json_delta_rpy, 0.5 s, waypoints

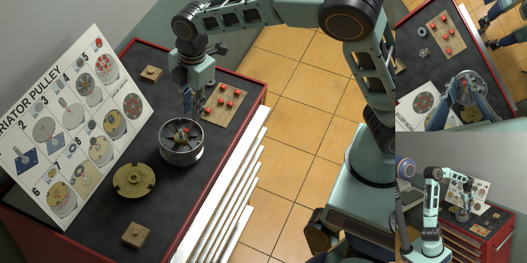R 489 69 117, 1 1 -100, -96 27 0, 24. Base. Camera 89 809 1085, 29 -55 -78, -89 -46 0

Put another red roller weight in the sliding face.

{"arm": {"position": {"x": -12.2, "y": -129.7, "z": -42.1}, "rotation": {"roll": 0.0, "pitch": 0.3, "yaw": -35.2}}, "base": {"forward": -0.1, "left": 0.2, "turn_left": 0.0}}
